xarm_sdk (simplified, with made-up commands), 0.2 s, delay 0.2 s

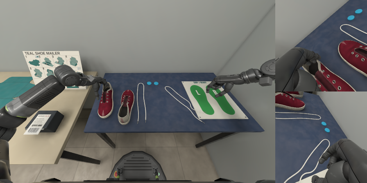R 436 -430 200, -12 12 -98, 71 71 0, 17, tips 15 24 124, 15 70 126, 6 43 74, -10 40 66, -21 39 60. L 484 220 164, -7 -16 -98, -96 27 3, 96, tips 15 12 123, 21 -106 124, 4 -106 125, -13 -107 122, -28 -104 102. Base. Head 0 46. Camera 98 -1 603, 66 0 -75, 0 -100 0
right.set_servo_cartesian([435.5, -430.4, 200.2, -179.9, -10.1, 135.0])
right.set_gripper_position(151)
right.move_thumb(15.1, 24.4, 124.2)
right.move_index(15.0, 69.6, 125.7)
right.move_middle(6.1, 43.3, 74.2)
right.move_ring(-9.7, 40.3, 66.3)
right.move_little(-21.5, 39.2, 59.7)
left.set_servo_cartesian([484.0, 220.3, 163.6, 178.5, -10.1, -105.7])
left.set_gripper_position(850)
left.move_thumb(15.1, 12.0, 123.1)
left.move_index(21.1, -105.7, 124.2)
left.move_middle(4.0, -106.2, 125.3)
left.move_ring(-12.5, -106.9, 121.5)
left.move_little(-28.1, -104.4, 102.2)
base.move(0.0, 0.0, 0.0)
head.move(0.0, 45.8)

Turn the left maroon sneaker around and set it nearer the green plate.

right.set_servo_cartesian([435.6, -430.5, 200.1, -179.9, -10.1, 135.0])
right.set_gripper_position(148)
right.move_thumb(15.4, 24.8, 124.8)
right.move_index(15.6, 69.1, 125.8)
right.move_middle(6.0, 43.5, 73.8)
right.move_ring(-9.7, 40.4, 65.6)
right.move_little(-21.7, 39.2, 59.7)
left.set_servo_cartesian([490.4, 223.0, 159.5, 178.7, -8.5, -87.0])
base.move(0.1, 0.0, 0.0)
